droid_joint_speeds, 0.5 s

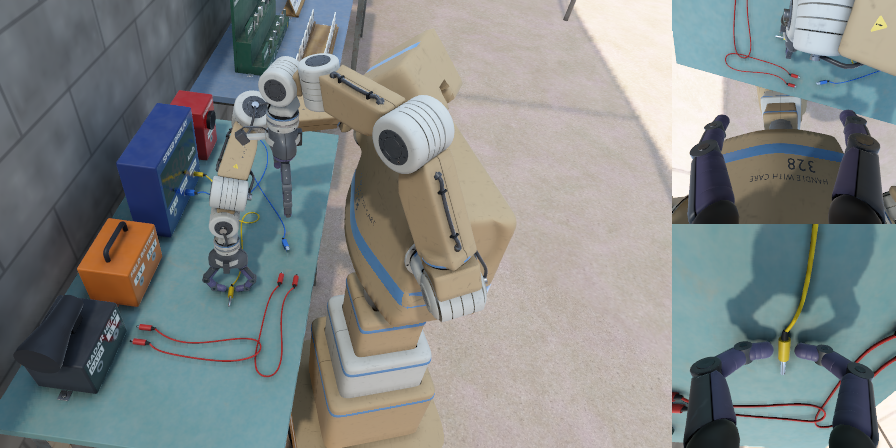R joints 98 -1 -118 80 -57 11 3, 409 -51 7, 1 11 -99, -99 17 0, 22, tips 0 -19 130, 0 19 131. L joints 165 -15 -122 79 -29 78 -59, 282 -29 368, 0 0 -100, 0 -100 0, 126, tips 0 75 146, 0 -74 147. Torso joints 478. Base. Camera 393 730 1037, -21 -67 -71, -97 21 8

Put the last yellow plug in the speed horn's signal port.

[-0.04, 0.00, -0.01, -0.02, 0.03, -0.04, 0.00, 0.84, 0.000, 0.004, 0.001, 0.000, -0.004, 0.000, 0.00, 0.00, 0.00, 0.00, 0.00, 0.00, 0.00, 0.00, 0.000, 0.000, 0.000, 0.000, 0.000, 0.000, 0.000, 0.000, 0.000, 0.000]
